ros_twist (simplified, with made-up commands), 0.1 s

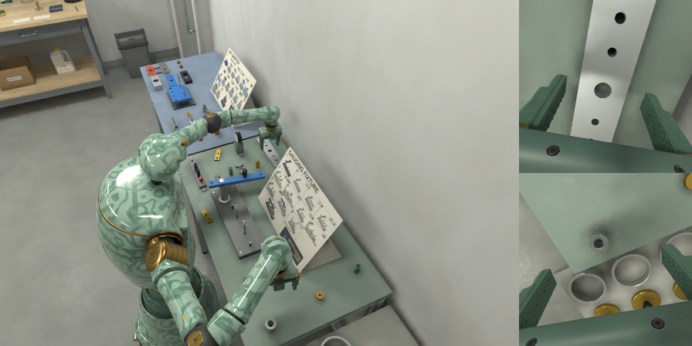R 390 -383 211, 0 -1 -100, 100 -6 0, 110. L 616 460 44, -2 6 -100, 99 14 -1, 78. Base. Camera 226 -871 1252, 17 68 -71, 97 -26 -2

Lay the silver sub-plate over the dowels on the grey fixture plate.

right_twist: {linear: {x: 0.000, y: 0.000, z: 0.000}, angular: {x: 0.00, y: 0.00, z: 0.00}}
right_gripper: {position: 0.110}
left_twist: {linear: {x: 0.000, y: 0.000, z: 0.000}, angular: {x: 0.00, y: 0.00, z: 0.00}}
left_gripper: {position: 0.078}
cmd_vel: {linear: {x: 0.000, y: 0.000}, angular: {z: 0.00}}
